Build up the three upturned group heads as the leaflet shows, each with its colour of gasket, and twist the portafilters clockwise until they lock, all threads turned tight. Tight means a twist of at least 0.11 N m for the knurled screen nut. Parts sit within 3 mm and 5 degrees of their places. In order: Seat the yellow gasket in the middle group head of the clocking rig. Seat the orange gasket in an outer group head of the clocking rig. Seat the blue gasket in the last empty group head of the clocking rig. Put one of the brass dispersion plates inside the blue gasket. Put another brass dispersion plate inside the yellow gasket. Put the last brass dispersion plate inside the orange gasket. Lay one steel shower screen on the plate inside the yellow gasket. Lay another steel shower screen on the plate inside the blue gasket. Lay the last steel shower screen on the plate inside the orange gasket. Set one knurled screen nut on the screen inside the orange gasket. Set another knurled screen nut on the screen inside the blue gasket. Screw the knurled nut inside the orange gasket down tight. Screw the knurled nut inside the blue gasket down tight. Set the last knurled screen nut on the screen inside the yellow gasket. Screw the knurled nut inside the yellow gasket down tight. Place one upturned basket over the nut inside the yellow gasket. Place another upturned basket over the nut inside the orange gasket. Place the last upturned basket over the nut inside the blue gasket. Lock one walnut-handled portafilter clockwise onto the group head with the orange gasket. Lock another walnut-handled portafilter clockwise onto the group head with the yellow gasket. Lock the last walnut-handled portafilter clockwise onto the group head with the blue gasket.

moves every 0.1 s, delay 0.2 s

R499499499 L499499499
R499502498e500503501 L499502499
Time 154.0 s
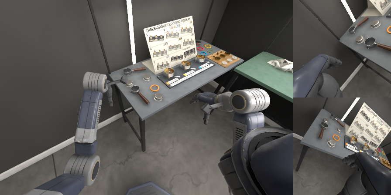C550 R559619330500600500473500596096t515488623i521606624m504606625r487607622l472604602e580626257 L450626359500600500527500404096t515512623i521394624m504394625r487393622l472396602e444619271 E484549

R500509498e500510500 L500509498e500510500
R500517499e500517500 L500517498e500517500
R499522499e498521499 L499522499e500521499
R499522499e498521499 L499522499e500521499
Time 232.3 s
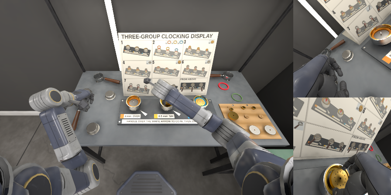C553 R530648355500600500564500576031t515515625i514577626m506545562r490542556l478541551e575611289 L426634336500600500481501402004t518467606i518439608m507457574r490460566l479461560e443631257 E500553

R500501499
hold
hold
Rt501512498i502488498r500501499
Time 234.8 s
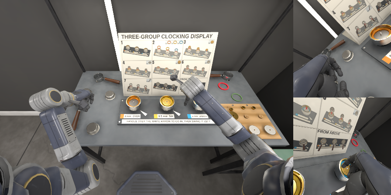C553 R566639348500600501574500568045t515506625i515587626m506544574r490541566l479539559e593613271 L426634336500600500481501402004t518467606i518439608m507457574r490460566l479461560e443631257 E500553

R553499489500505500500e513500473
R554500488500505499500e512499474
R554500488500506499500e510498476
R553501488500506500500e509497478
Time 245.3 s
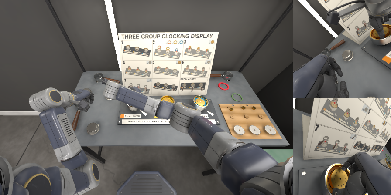C553 R480649355500600500565500576030t515515625i515575625m506545563r490542556l478541551e534600301 L426634336500600500481501402004t518467606i518439608m507457574r490460566l479461560e443631257 E500553

Rt501500500i500499500
R501498499t500498500i500501500
R501497499t500497500i501502500
R501497498t500496500i500505500m500500501r500500501l500500501
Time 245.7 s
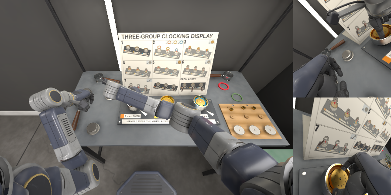C553 R480649355500600500565500576032t515514625i515576626m506545563r490542556l478541551e534600301 L426634336500600500481501402004t518467606i518439608m507457574r490460566l479461560e443631257 E500553

R501497499t500498500m500499504r500499502l501499502
R501498499t500497500
Rr500500502l500500502
Rr500500501l500500501
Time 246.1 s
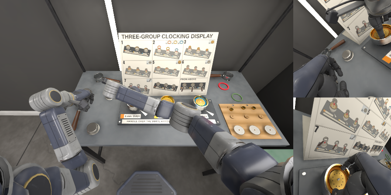C553 R480648356500600500565500576035t515512625i515580626m506544565r490542558l478541552e534600301 L426634336500600500481501402004t518467606i518439608m507457574r490460566l479461560e443631257 E500553

Rr500500501
R501499499
hold
R502499499t500498500
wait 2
R502500499
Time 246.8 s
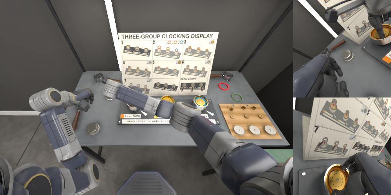C553 R480647355500600500565500576036t515511624i515580625m506544567r490541559l478541554e534600301 L426634336500600500481501402004t518467606i518439608m507457574r490460566l479461560e443631257 E500553

hold
Ri500501500
R501496499t500494500i500507500m500500503r500500502l500500502e501496503
R501489499t500493500i500508500m500500505r500499505
R508483498t500493500m500500506
R521483494500502500500t500498500r500499503l500500502
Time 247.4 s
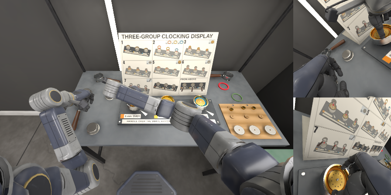C553 R480645355500600500565500576042t515507625i515585626m506544569r490541561l478541555e534599302 L426634336500600500481501402004t518467606i518439608m507457574r490460566l479461560e443631257 E500553

R535486491500503500500t500501500i500499500m500500503r500500502
R545490489500504500500t500503500r500500502
R550495487500505500500l500500502e540513493
R551497486500505499500
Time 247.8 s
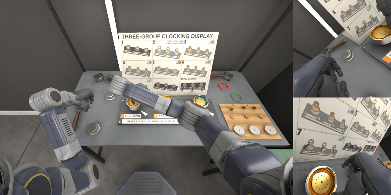C553 R494639352500600500568500574044t515506625i515587626m506544574r490540565l478540557e547603302 L426634336500600500481501402004t518467606i518439608m507457574r490460566l479461560e443631257 E500553

R551498487500504499500l501499502
R551500487499504500500
R552500487499505500500l501499501e537512480
R552500487500505499500e536510478
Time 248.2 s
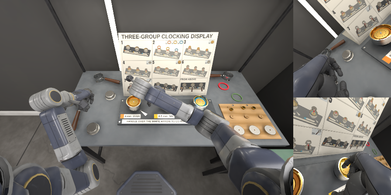C553 R516639347499600500573500569043t515507625i515587626m506544574r490540566l478540559e564610295 L426634336500600500481501402004t518467606i518439608m507457574r490460566l479461560e443631257 E500553

R551500487500504499500e533510474
R551500487500504500500e531509472
R551499487500505500500e529507470
R550499487499505499500e526506469
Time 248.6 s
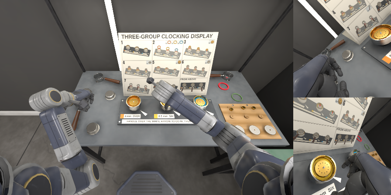C553 R539639341500600500577500564043t515507625i515587626m506544574r490540566l479539560e579614283 L426634336500600500481501402004t518467606i518439608m507457574r490460566l479461560e443631257 E500553

R550500487499504499500e524505467
R551500487500504499500e522504465
R551500487500505500500e519503465
R551499486500505500500e517501466
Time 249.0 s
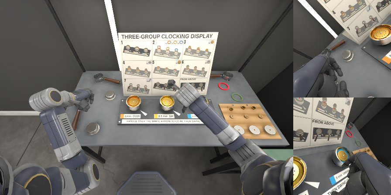C553 R561639336500600500581500559043t515507625i515587626m506544574r490540566l479539560e590617268 L426634336500600500481501402004t518467606i518439608m507457574r490460566l479461560e443631257 E500553

R551499486500504499500e514500467
R550500487500504499500e512499468
R550500487500505500500e510497470
R551499487500505500500e508496472
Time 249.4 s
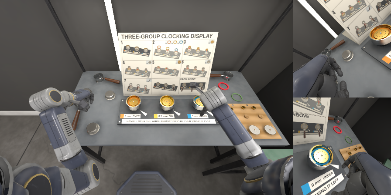C553 R584639330500600500585500553043t515507625i515587626m506544574r490540566l479539560e596617252 L426634336500600500481501402004t518467606i518439608m507457574r490460566l479461560e442631258 E500553

R551499487500505500500e507496475
R550499487500505499500e507495478
R550499487500504499500e506494480
R551500487500504500500e506494482
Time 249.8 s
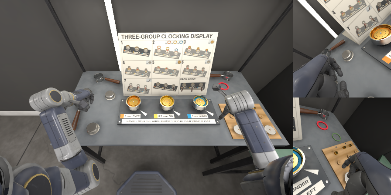C553 R606639325500600500588500547043t515507625i515587626m506544574r490540566l479539560e600615241 L426634337500600500481500402004t518467606i518439608m507457574r490460566l479461560e442631258 E500553

R550501487500504500500e506494485
R550503487500505499500e505494487
R548506487501505499500e504494489
R544509488501504500500e504495491
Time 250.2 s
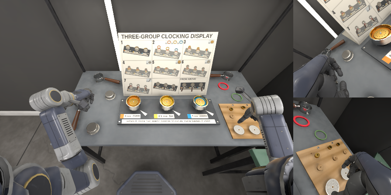C553 R629640320500600499591500541043t515507625i515587626m506544574r490540566l479539560e602612234 L426634337500600501481501402004t518467606i518439608m507457574r490460566l479461560e442631258 E500553

R536513490500503500500
R526516493500503499500
R515516495500503499500
R507513497
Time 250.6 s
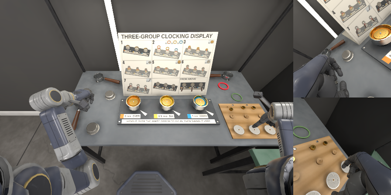C553 R645646316500600500593501536043t515507625i515587626m506544574r490540566l479539560e603611231 L426634337500600500481501402004t518467606i518439608m507457574r490460566l479461560e442631258 E500553

R503509498
hold
hold
hold
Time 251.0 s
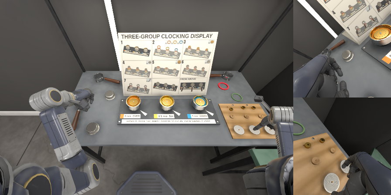C553 R648650315500600499594500535043t515507625i515587626m506544574r490540566l479539560e602612231 L426634337500600500481501402004t518467606i518439608m507457574r490460566l479461560e442631258 E500553

hold
hold
R497499499
hold
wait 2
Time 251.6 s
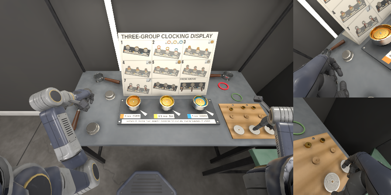C553 R647650315500600499594500535043t515507625i515587626m506544574r490540566l479539560e601613231 L426634337500600500481500402004t518467606i518439608m507457574r490460566l479461560e442631258 E500553

R499504499
R498509499501501499500
R498513499e495504498
R498515499e496503499
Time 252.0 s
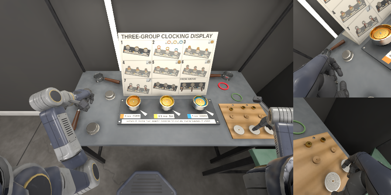C553 R647652315501600500594499534043t515507625i515587626m506544574r490540566l479539560e600614230 L426634337500600500481500402004t518467606i518439608m507457574r490460566l479461560e442631258 E500553

R499513499e495503499
R500511499e496503500
R500509499e497503500
R499506499e498502500
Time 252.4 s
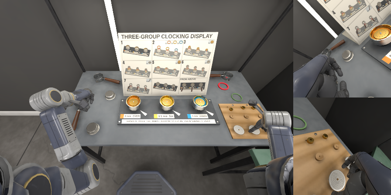C553 R647659315501600500594499534043t515507625i515587626m506544574r490540566l479539560e598615230 L426634337500600501481501402004t518467606i518439608m507457574r490460566l479461560e442631258 E500553

hold
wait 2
R500500499
hold
hold
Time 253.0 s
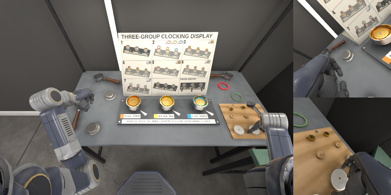C553 R647660315501600500594499534043t515507625i515587626m506544574r490540566l479539560e598615230 L426634337500600501481501402004t518467606i518439608m507457574r490460566l479461560e442631258 E500553

hold
Ri500499500
Rt500504500i500495500m500500498r500500498l500500498
Rt500501500i500499500m499500500r499500500l500499500
Rt500505500i500495500m500500499r500500499l500500499
Rt500501500i499500500m500500501r500500501l500500501
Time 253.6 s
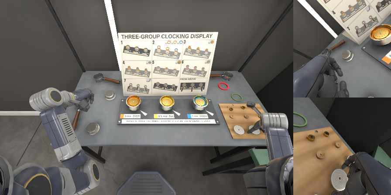C553 R647661315501600500594499534039t515509625i515584626m506544573r490540565l479539559e598615230 L426634337500600500481501402004t518467606i518439608m507457574r490460566l479461560e442631258 E500553

Rt500503500i500496500r500500499
Ri500497500r500500501
Rt500504500i500495500
Ri500495500
Rt500504500i500495500
Rt500499500i500499500
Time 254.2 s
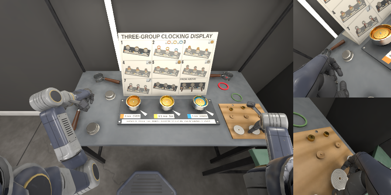C553 R647661315501600500594499534033t515513625i515579626m506544574r490540566l478539559e598615230 L426634337500600500481501402004t518467606i518439608m507457574r490460566l479461560e442631258 E500553

Rt500504499i500496499m500500499r500500499
Rt501505499i501495499m500500497r500500497l501500497
Rt501506499i501494499
Rm500500497r500500497
Rm500500497r500500497l500500498
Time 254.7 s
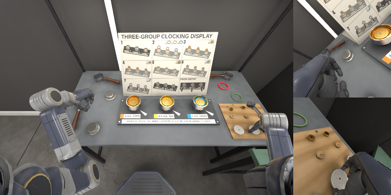C553 R647661315501600500594499534031t515514624i515576625m506544572r490540564l479539558e598615230 L426634337500600500481501402004t518467606i518439608m507457574r490460566l479461560e442631258 E500553

Rt500505500m500500497
Rr500501498l500501498
hold
R499498499
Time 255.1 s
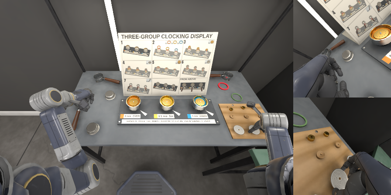C553 R647661315501600500594499534031t515514624i515576625m506544568r490540561l479539555e598615230 L426634337500600500481501402004t518467606i518439608m507457574r490460566l479461560e442631258 E500553

R499496499
R499492499
R499487499
R497479500500499500500
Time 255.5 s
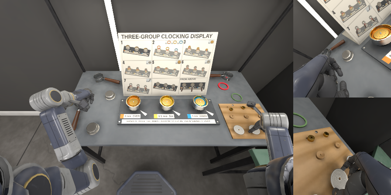C553 R647659315501600500594499534031t515514624i515576625m506544568r490541561l479540555e598615230 L426634337500600500481500402004t518467606i518439608m507457574r490460566l479461560e442631258 E500553

R493470502500498500500
R483467505500496500500e509492501
R470468509500495500500e508494504
R459474513500494500500e505498509
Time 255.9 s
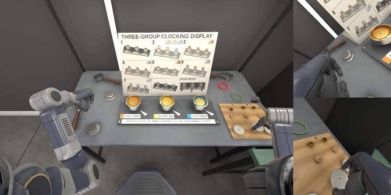C553 R643648316501600500593499537031t515514624i515576625m506544568r490541561l479540554e601613230 L426634337500600501481501402004t518467606i518439608m507457574r490460566l479461560e442631258 E500553

R453482515500494500500e502501513
R450489516500494500500e499502515
R449494516500494500500e498503518
R450497516500494501500e497504520
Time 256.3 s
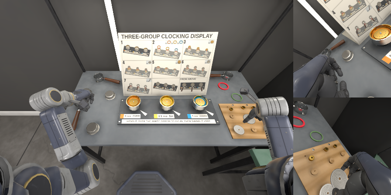C553 R624639323501600501589498545031t515514624i515576625m506544568r490541561l479540554e602613235 L426634337500600501481501402004t518467606i518439608m507457574r490460566l479461560e442631258 E500553

R450499516500494501500e497504523
R450499516500494500500e497503526
R449500516500493500500e495502528
R449500516499494501500e494501530
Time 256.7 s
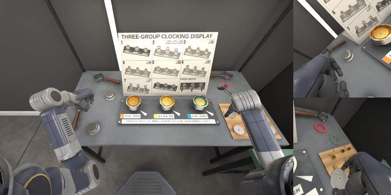C553 R602638331501600501585499553031t515514624i515576625m506544568r490541561l479540554e600614245 L426634337500600500481500402004t518467606i518439608m507457574r490460566l479461560e442631258 E500553

R450499516500494501500e493500533
R450499516500494500500e491500534
R450500516500494500500e488498535
R450500516500494501500e486497536
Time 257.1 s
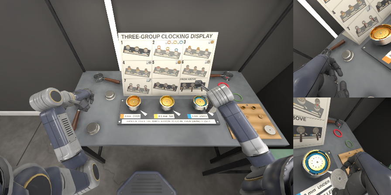C553 R579638338501600500579499561031t515514624i515576625m506544568r490541561l479540554e597615259 L426634336500600500481500402004t518467606i518439608m507457574r490460566l479461560e442631258 E500553

R450499516500494501500e484496536
R450499516500494500500e481495536
R450500516500494500500e479493535
R451501515501494501500e478493532
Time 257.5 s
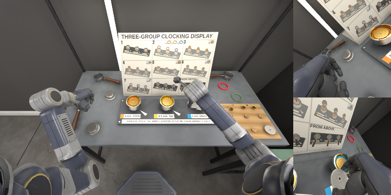C553 R557639346501600500574500568031t515514624i515576625m506544568r490541561l479540554e590613275 L426634336500600501481501402004t518467606i518439608m507457574r490460566l479461560e443631257 E500553

R455501514501494501500
R461503512500495500500
R468504510500496500500
R476505507501496501500
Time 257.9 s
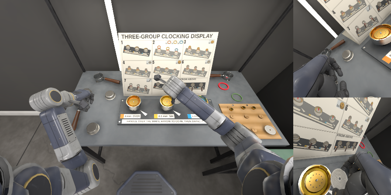C553 R537640352500600500568500574031t515514624i515576625m506544568r490541561l479540554e580610288 L426634336500600500481500402004t518467606i518439608m507457574r490460566l479461560e443631257 E500553

R485505505
R492505502500499500500
R497502500500499500500
hold
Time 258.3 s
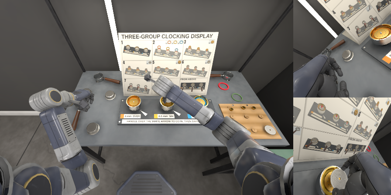C553 R530642355500600500565500576031t515514624i515576625m506544568r490541561l479540554e575610291 L426634336500600501481501402004t518467606i518439608m507457574r490460566l479461560e443631257 E500553

hold
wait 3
R502500498
hold
hold
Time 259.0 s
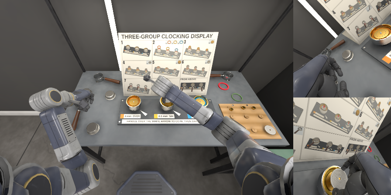C553 R530642355500600500565500576031t515514624i515576625m506544568r490541561l479540554e575610290 L426634336500600500481501402004t518467606i518439608m507457574r490460566l479461560e443631257 E500553

hold
R500503500
R500506500
R500508499e501499500
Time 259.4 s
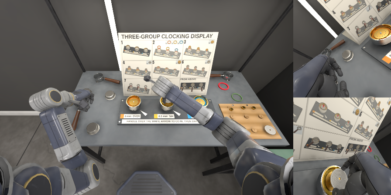C553 R530643355500600500565500576031t515514624i515576625m506544568r490541561l479540554e575610290 L426634336500600500481501402004t518467606i518439608m507457574r490460566l479461560e443631257 E500553

R500508499
R501507499
R500507499
R500505499
